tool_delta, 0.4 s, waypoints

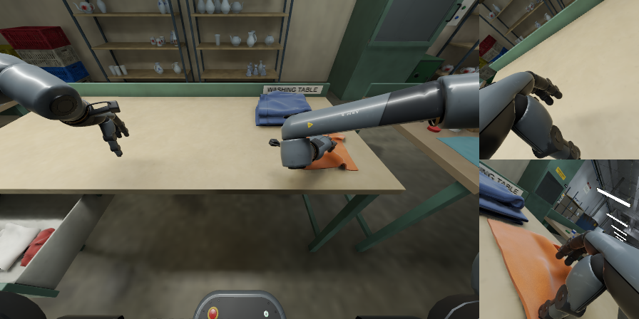R 268 399 427, 33 89 32, 70 -46 54, 76, tips 17 0 124, 28 93 125, 6 93 124, -17 93 121. L -374 315 392, -1 100 0, 37 0 -93, 80, tips 17 2 123, 28 -95 125, 6 -95 125, -17 -95 121. Base. Head 0 45. Camera 1239, 0 71 71, 100 0 0

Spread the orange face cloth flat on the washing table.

R507469489503502496506t500495499i500500500m500500500r500501500 L500500500500500500499t500500500i500500500r500499500
